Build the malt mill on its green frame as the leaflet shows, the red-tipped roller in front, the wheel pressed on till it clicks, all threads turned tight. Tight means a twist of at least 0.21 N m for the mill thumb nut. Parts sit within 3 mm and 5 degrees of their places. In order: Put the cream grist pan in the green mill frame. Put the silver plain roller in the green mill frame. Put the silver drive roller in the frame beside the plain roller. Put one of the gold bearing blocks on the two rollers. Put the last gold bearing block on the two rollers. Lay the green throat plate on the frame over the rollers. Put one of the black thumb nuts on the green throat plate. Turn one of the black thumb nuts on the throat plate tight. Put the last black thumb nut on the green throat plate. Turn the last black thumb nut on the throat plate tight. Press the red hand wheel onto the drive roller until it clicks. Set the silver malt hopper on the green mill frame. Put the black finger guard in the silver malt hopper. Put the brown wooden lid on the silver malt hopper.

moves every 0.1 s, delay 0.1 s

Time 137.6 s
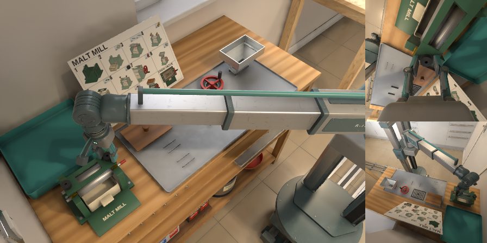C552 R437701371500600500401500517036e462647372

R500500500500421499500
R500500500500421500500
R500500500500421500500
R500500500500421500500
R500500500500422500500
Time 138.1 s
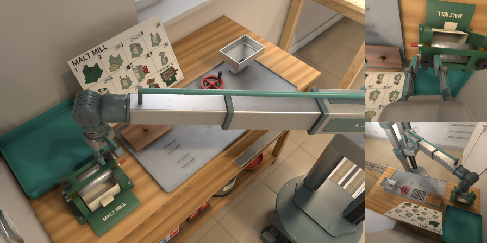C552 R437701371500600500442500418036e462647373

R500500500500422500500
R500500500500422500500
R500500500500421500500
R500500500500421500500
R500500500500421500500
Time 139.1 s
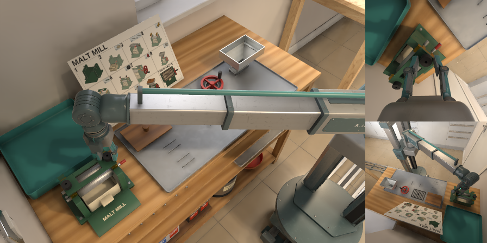C552 R437701371500600500600500505036e462647373

R500500500500421500500
R500500500500421500500
R500500500500425500500
R500500500500446500500
hold
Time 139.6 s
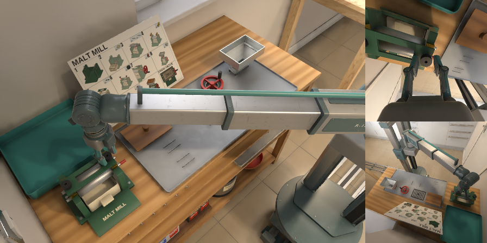C552 R437701371500600500539500592036e462647373

hold
hold
hold
R500500500500500500500
hold
R500500500500513500464
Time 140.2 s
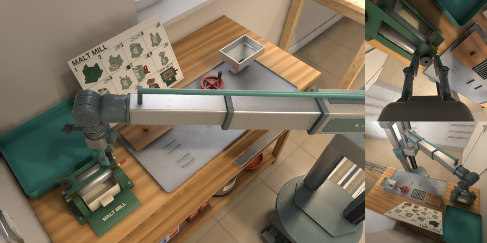C552 R437701371500600500515500599036e462647372

R500500500500537500500
R500500500500559500500
R500500500500572500500
R500500500500577500500
R500500500500579500500
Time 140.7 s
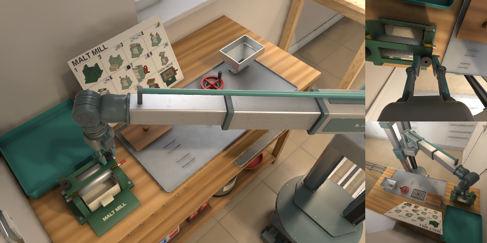C552 R437701371500600500571500571027e462647373

R500500500500579500500
R500500500500579500500
R500500501500578500500
R500500501500579500500
R500500500500579500500
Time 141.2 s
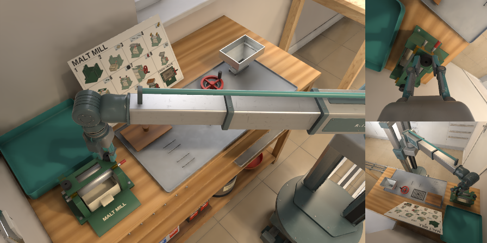C552 R437701371500600500594500467027e462647373

R500500500500579500500
R500500500500578500500
R500500500500578500500
R501500500500579500500
R501500500500579500500
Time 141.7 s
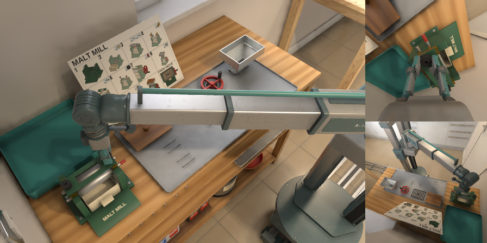C552 R437701371500600500511500401027e462647373

R501500500500579500500
R500500500500579500500
R500500500500579499500
R500499500500579499500
R500499500500578500500
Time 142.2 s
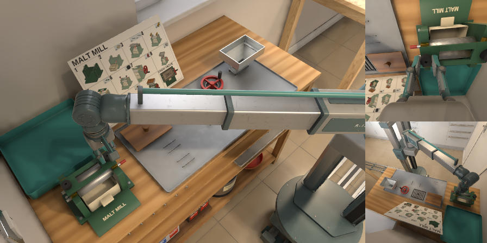C552 R437701371500600500415500447027e462647373

R500499500500578500500
R500499500500579500500
R500499500500579500500
R500499500500579500500
R500499500500579500500
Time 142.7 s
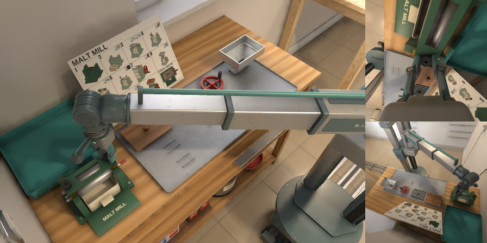C552 R437701371500600500415500553027e462647373

R500499500500565500500
R500499500500541500500
R500499500500519500500
hold
hold
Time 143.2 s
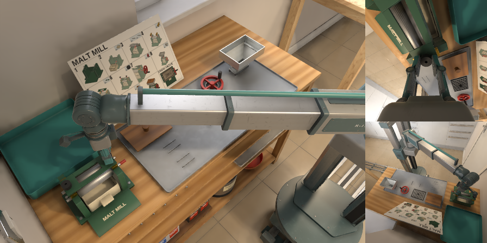C552 R437701371500600500469499595027e462647372

hold
R500499500499475500510
R500499500499450500509
R500499500500430500500
R500500500500424500500
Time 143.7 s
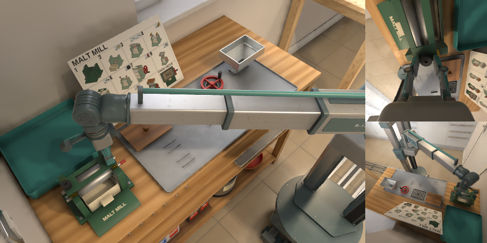C552 R437701371500600500441500581036e462647373

R500501500500422500500
R500500500500422500500
R500500500500422500500
R500500500500421500500
R500500500500421500500
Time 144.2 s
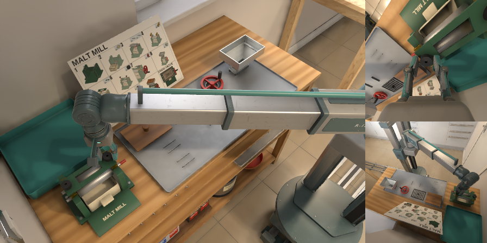C552 R437701371500600500401500484036e462647373

R500500500500421500500
R500500500500422500500
R500500500500422500500
R500500500500421500500
R500500500500421500500
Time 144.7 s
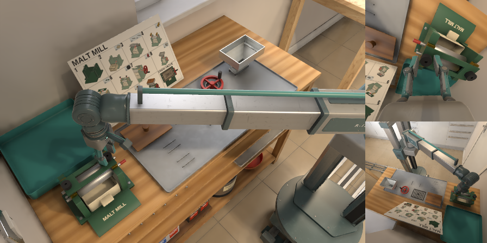C552 R437701371500600500472500404036e462647373

R500500500500421500500
R500500500500422500500
R500500500500422500500
R500500500500421500500
R500500500500421500500
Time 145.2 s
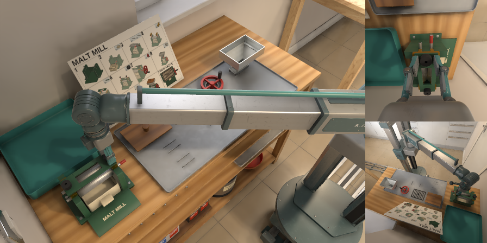C552 R437701371500600500574500433036e462647373

R500500500500421500500
R500500500500422501500
R500500500500422501500
R500500500500421500500
R500500500500421500500
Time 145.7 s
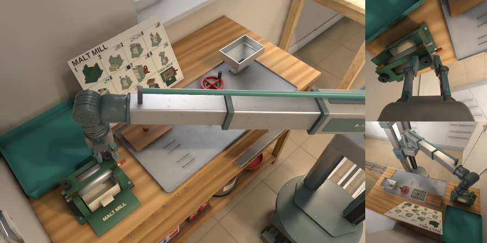C552 R437701371500600500593500538036e462647373

R500500500500421500500
R500500500500426500500
R500500500500446500500
hold
hold
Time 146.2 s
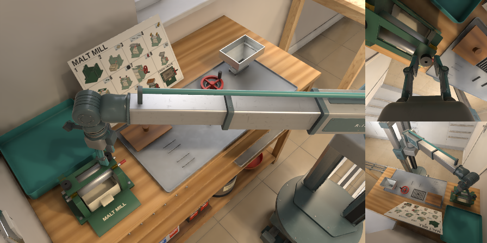C552 R437701371500600500519500598036e462647373

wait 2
R500500500500500500500
hold
R500500500500513500464
R500500500500537500500
R500500500500559500500
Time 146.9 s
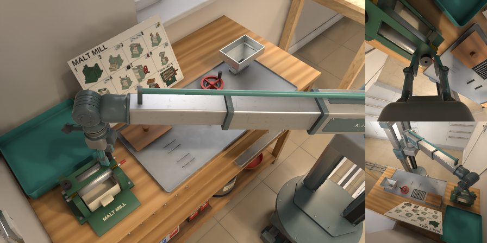C552 R437701371500600500517500599036e462647373

R500500500500572500500
R500500500500577500500
R500500500500579500500
R500500500500579500500
R500500500500579500500
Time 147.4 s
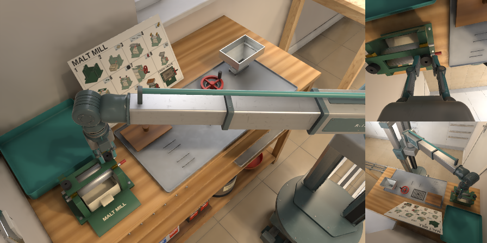C552 R437701371500600500590500543027e462647373

R500500500500578500500
R500500500500579500500
R500500500500579500500
R500500500500579500500
R500500500500578500500
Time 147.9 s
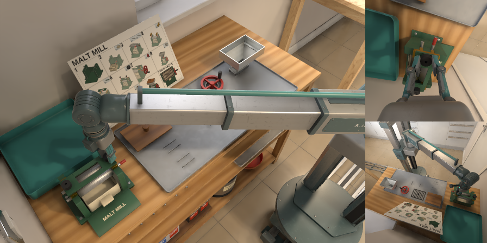C552 R437701371500600500578500437026e462647373

R500500500500578500500
R500500500500579500500
R500500500500579500500
R500500500500579500500
R500500500500579500500
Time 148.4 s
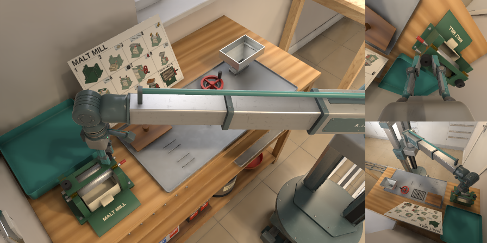C552 R437701371500600500478500403026e462647373

R500500500500579500500
R500500500500579500500
R500500500500578500500
R500499500500578500500
R500499500500579500500
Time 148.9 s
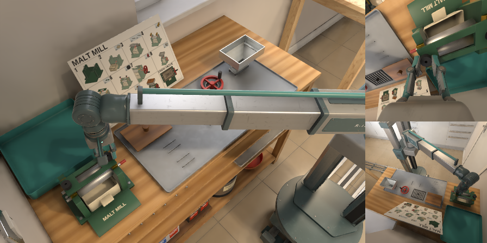C552 R437701371500600500402500478026e462647373

R500499500500579500500
R500499500500579500500
R500499500500579500500
R500499500500565500500
R500499500500541500500
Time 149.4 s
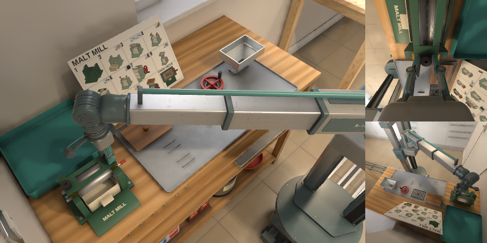C552 R437701371500600500438500578026e462647373

R500499500500519500500
hold
hold
hold
R500499500500475500510
